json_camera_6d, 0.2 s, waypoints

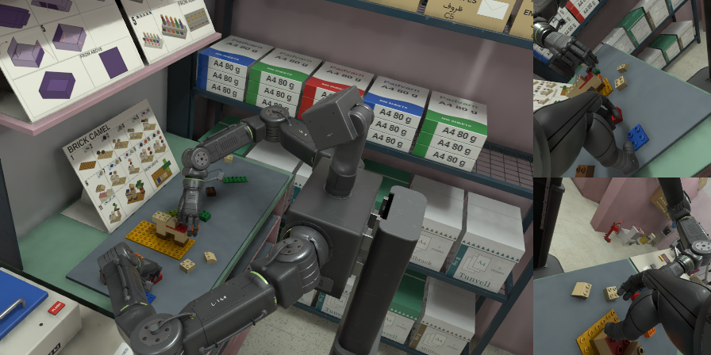R -217 146 1376, -15 82 56, 3 57 -82, 44, tips 13 11 104, 20 67 105, 6 68 105, -8 33 55, -18 32 50. L -313 294 1231, -14 82 55, -39 47 -79, 26, tips 13 -13 91, 13 -66 91, 5 -36 62, -9 -34 55, -17 -33 50. Base. Camera 1024, 14 -82 -56
{"right": {"position": [-0.217, 0.146, 1.376], "rotation": [0.988, 0.109, 0.109, 0.028, 0.565, -0.824], "gripper": 0.044, "thumb": [0.013, 0.011, 0.104], "index": [0.020, 0.067, 0.105], "middle": [0.006, 0.068, 0.105], "ring": [-0.008, 0.033, 0.055], "little": [-0.018, 0.032, 0.050]}, "left": {"position": [-0.313, 0.294, 1.231], "rotation": [0.910, 0.326, -0.256, -0.390, 0.468, -0.793], "gripper": 0.026, "thumb": [0.013, -0.013, 0.091], "index": [0.013, -0.066, 0.091], "middle": [0.005, -0.036, 0.062], "ring": [-0.009, -0.034, 0.055], "little": [-0.017, -0.033, 0.050]}, "base": [0.000, 0.000, 0.000]}

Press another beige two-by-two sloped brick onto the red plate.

{"right": {"position": [-0.172, 0.194, 1.371], "rotation": [0.927, -0.084, 0.366, 0.346, 0.568, -0.747], "gripper": 0.044, "thumb": [0.013, 0.011, 0.104], "index": [0.020, 0.068, 0.105], "middle": [0.005, 0.067, 0.105], "ring": [-0.008, 0.033, 0.056], "little": [-0.018, 0.033, 0.049]}, "left": {"position": [-0.313, 0.293, 1.231], "rotation": [0.907, 0.331, -0.261, -0.397, 0.463, -0.792], "gripper": 0.026, "thumb": [0.013, -0.013, 0.091], "index": [0.013, -0.067, 0.091], "middle": [0.005, -0.036, 0.063], "ring": [-0.009, -0.033, 0.055], "little": [-0.018, -0.033, 0.050]}, "base": [0.000, 0.001, 0.001]}
